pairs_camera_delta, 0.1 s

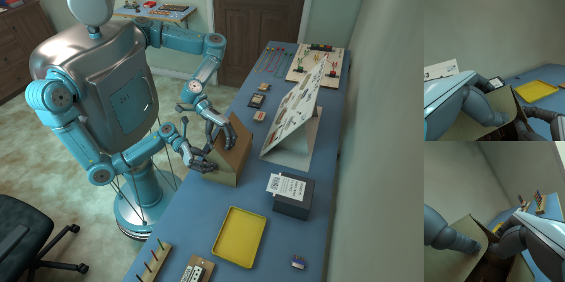R 8 79 888, 96 28 -1, -19 63 -76, 0, tips 14 39 124, 17 52 125, 4 52 125. L 30 19 879, 10 98 19, -87 -1 50, 43, tips 17 -15 124, 21 -71 125, 4 -74 125. Base. Camera 783, -6 -70 -71

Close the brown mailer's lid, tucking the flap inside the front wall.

R: position x=+0 y=+0 z=+1 rotation rx=-0.1 ry=-0.3 rz=+0.1 thumb thumb_x=-1 thumb_y=+16 thumb_z=-6 index index_x=+3 index_y=-17 index_z=-7 middle middle_x=+0 middle_y=-3 middle_z=-1 | L: position x=+1 y=+0 z=+1 rotation rx=+0.0 ry=+0.1 rz=-0.1 grip=-15 thumb thumb_x=-1 thumb_y=-6 thumb_z=+0 index index_x=+0 index_y=+3 index_z=+0 middle middle_x=+0 middle_y=+4 middle_z=+0 | base forward=+0 left=+0 turn_left=+0.0
